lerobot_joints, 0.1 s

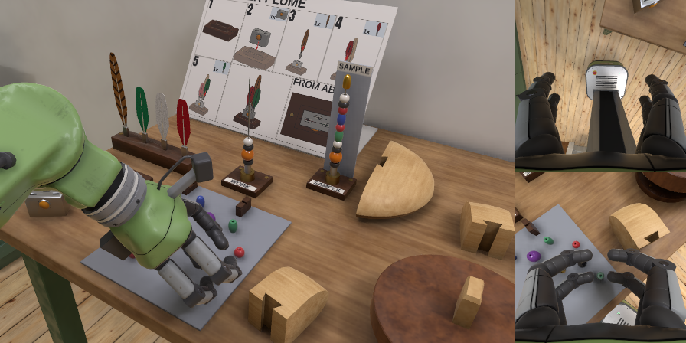R joints 0 -40 57 82 123 89 -61, 458 -320 43, 38 -50 -78, -79 -61 0, 19, tips 18 -17 131, 18 17 130, -18 17 131, -18 -17 131. L joints -22 -37 78 76 111 159 -137, 381 76 127, 0 0 -100, 0 -100 0, 126, tips 18 74 147, 18 -74 147, -18 -74 147, -18 74 147. Torso joints 786. Base. Camera 121 -459 405, 82 23 -53, 29 -96 3
{"right_j1.pos": -0.4, "right_j2.pos": -40.3, "right_j3.pos": 56.6, "right_j4.pos": 81.7, "right_j5.pos": 122.9, "right_j6.pos": 88.6, "right_j7.pos": -61.0, "right_grip.pos": 15, "right_thumb_x.pos": 18.4, "right_thumb_y.pos": -17.3, "right_thumb_z.pos": 130.9, "right_index_x.pos": 18.4, "right_index_y.pos": 17.5, "right_index_z.pos": 130.4, "right_middle_x.pos": -18.4, "right_middle_y.pos": 17.4, "right_middle_z.pos": 130.7, "right_ring_x.pos": -18.4, "right_ring_y.pos": -17.4, "right_ring_z.pos": 130.7, "left_j1.pos": -22.0, "left_j2.pos": -37.4, "left_j3.pos": 78.2, "left_j4.pos": 75.7, "left_j5.pos": 110.7, "left_j6.pos": 158.6, "left_j7.pos": -137.3, "left_grip.pos": 100, "left_thumb_x.pos": 18.4, "left_thumb_y.pos": 74.0, "left_thumb_z.pos": 146.6, "left_index_x.pos": 18.4, "left_index_y.pos": -74.1, "left_index_z.pos": 146.5, "left_middle_x.pos": -18.4, "left_middle_y.pos": -74.1, "left_middle_z.pos": 146.5, "left_ring_x.pos": -18.4, "left_ring_y.pos": 74.1, "left_ring_z.pos": 146.5, "t1.pos": 785.7, "forward.pos": 0.0, "left.pos": 0.0, "turn_left.pos": 0.0}

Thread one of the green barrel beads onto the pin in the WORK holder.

{"right_j1.pos": -0.2, "right_j2.pos": -39.8, "right_j3.pos": 55.8, "right_j4.pos": 81.2, "right_j5.pos": 123.2, "right_j6.pos": 87.6, "right_j7.pos": -60.4, "right_grip.pos": 15, "right_thumb_x.pos": 18.4, "right_thumb_y.pos": -17.2, "right_thumb_z.pos": 130.9, "right_index_x.pos": 18.4, "right_index_y.pos": 17.7, "right_index_z.pos": 130.5, "right_middle_x.pos": -18.4, "right_middle_y.pos": 17.1, "right_middle_z.pos": 130.8, "right_ring_x.pos": -18.4, "right_ring_y.pos": -17.7, "right_ring_z.pos": 130.9, "left_j1.pos": -22.0, "left_j2.pos": -37.4, "left_j3.pos": 78.2, "left_j4.pos": 75.7, "left_j5.pos": 110.7, "left_j6.pos": 158.6, "left_j7.pos": -137.3, "left_grip.pos": 100, "left_thumb_x.pos": 18.4, "left_thumb_y.pos": 74.0, "left_thumb_z.pos": 146.6, "left_index_x.pos": 18.4, "left_index_y.pos": -74.1, "left_index_z.pos": 146.5, "left_middle_x.pos": -18.4, "left_middle_y.pos": -74.1, "left_middle_z.pos": 146.5, "left_ring_x.pos": -18.4, "left_ring_y.pos": 74.1, "left_ring_z.pos": 146.5, "t1.pos": 785.7, "forward.pos": -0.1, "left.pos": 0.0, "turn_left.pos": 0.0}
